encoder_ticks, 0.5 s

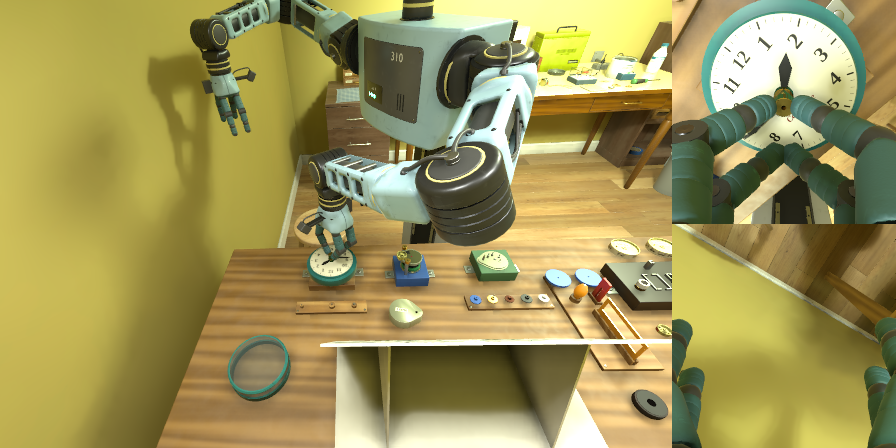R joints -20 111 22 116 108 -82 -58, 404 -349 1117, 0 0 -100, 0 100 0, 112, tips 19 -66 131, 19 66 131, -19 66 131, -19 -66 131. L joints 81 38 -109 125 -111 74 10, 326 93 925, 0 0 -100, 17 -99 0, 8, tips 18 12 131, 19 -12 131, -19 -5 130, -19 6 130. Torso joints 794. Base. Camera 560 573 1444, -34 -69 -64, -87 49 -6
1820,3312,2294,3371,3277,1120,1393,112,19,-66,131,19,66,131,-19,66,131,-19,-66,131,2967,2486,813,3465,790,2895,2160,8,18,12,131,19,-12,131,-19,-5,130,-19,6,130,794,0,0,2048

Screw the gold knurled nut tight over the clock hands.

1822,3313,2296,3369,3280,1117,1392,112,19,-66,131,19,66,131,-19,66,131,-19,-66,131,3068,2502,723,3464,842,2826,1279,0,18,3,127,19,-1,126,-19,5,125,-19,-4,124,791,0,0,2048
